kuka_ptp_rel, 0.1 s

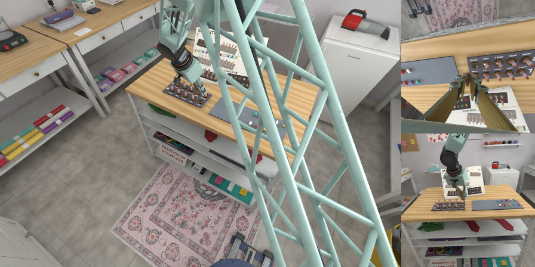R joints -52 52 88 -42 38 102, 717 646 117, 43 -12 -90, 28 96 0, 12. Torso joints 216. Camera 44 248 777, 52 31 -80, 51 -86 0

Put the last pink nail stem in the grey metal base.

PTP_REL {A1 -1.37, A2 1.06, A3 0.58, A4 -6.61, A5 1.28, A6 6.82}
GRIP(0.0)
